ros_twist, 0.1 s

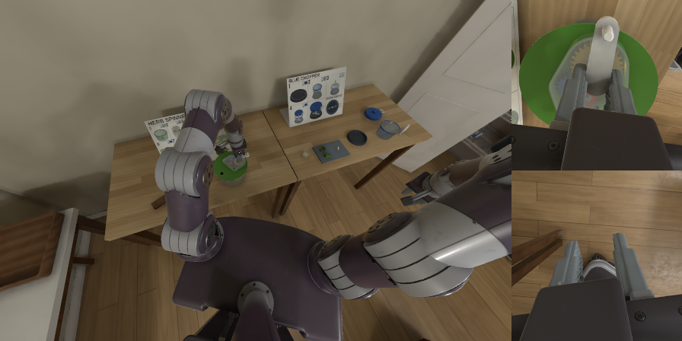R 336 -477 316, 23 -25 -94, -72 -70 1, 34. L 483 200 148, 0 0 -100, -83 -55 0, 23. Base. Camera 7 12 871, 50 10 -86, 20 -98 0

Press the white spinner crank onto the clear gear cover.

right_twist: {linear: {x: -0.004, y: -0.001, z: 0.001}, angular: {x: 0.00, y: 0.00, z: 0.00}}
right_gripper: {position: 0.034}
left_twist: {linear: {x: -0.004, y: -0.001, z: -0.019}, angular: {x: 0.00, y: 0.00, z: 0.00}}
left_gripper: {position: 0.000}
cmd_vel: {linear: {x: 0.000, y: 0.000}, angular: {z: 0.00}}
